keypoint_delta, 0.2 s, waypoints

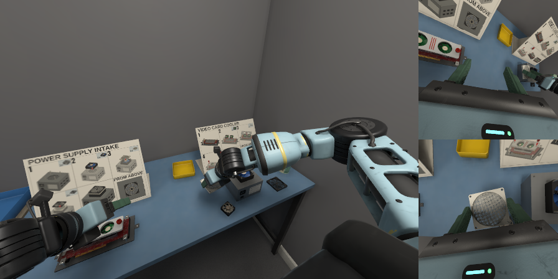R 14 451 450, -29 85 44, 83 0 56, 79. L -276 369 255, 6 63 77, 85 -44 29, 73. Base. Camera 602, 0 48 88, 100 0 0

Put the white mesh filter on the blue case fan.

R541481516511502509498502493 L500500500 B500500500
